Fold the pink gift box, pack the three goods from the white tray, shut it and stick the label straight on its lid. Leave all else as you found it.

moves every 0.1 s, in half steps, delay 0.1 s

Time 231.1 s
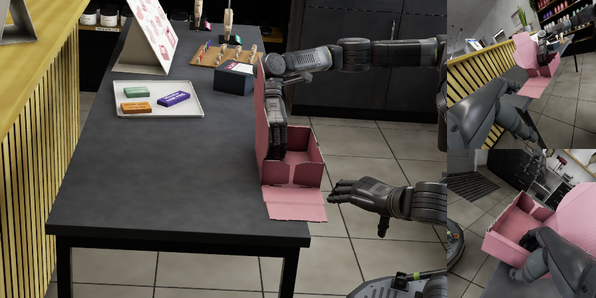C526 R556701671512599497504496400057t515510625i521583626m504582625r488583621l472586609e609653739 L591683558490587549567542439096t515512623i521394624m504394625r487393622l472396602e668680555

L492588502498536516500e476494492
Rm501515504 L476594534498536518500e472502496
Rm501516504 L468588552498536518500e466506498
L467578560498536516500e458514504
L465574564500534516500e452522508
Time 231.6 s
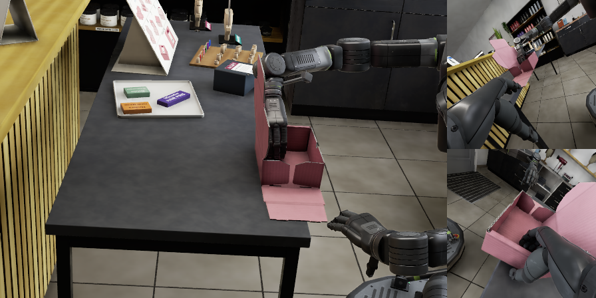C526 R556701671512599497504496400057t515510625i521583626m504582625r488583621l472586609e609653739 L589703558492586551537550422096t515512623i521394624m504394625r487393622l472396602e662679553

L465564562500530516500
L469554556500526514500
L480530544500516510500
R508532504 L492506530
Rm500516504 L498472516
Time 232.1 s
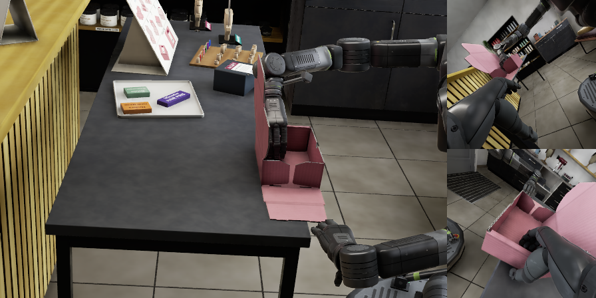C526 R556701671512599497504496400057t515510625i521583626m504582625r488583621l472586609e609653739 L582718573495585553510553416096t515512623i521394624m504394625r487393622l472396602e652684556

L498446510
L494432512m500499500
L490438514e496480488
L490460510
Lm500498500
